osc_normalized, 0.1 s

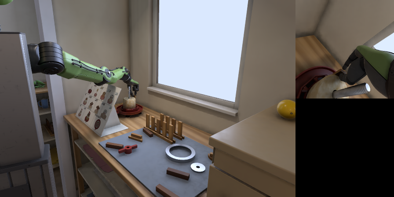R 557 -693 133, -6 -12 -99, 49 -87 8, 6, tips 16 33 123, 16 62 126, 7 45 63, -10 43 56. Camera -800 -206 529, 88 -39 -28, -41 -91 0

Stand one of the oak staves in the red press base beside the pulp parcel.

[0.005, -0.004, 0.082, 0.000, 0.000, 0.000, 0.79, 0.000, 0.000, 0.000, 0.000, 0.000, 0.000, 0.000, 0.000, 0.000, 0.000, 0.000, 0.000]
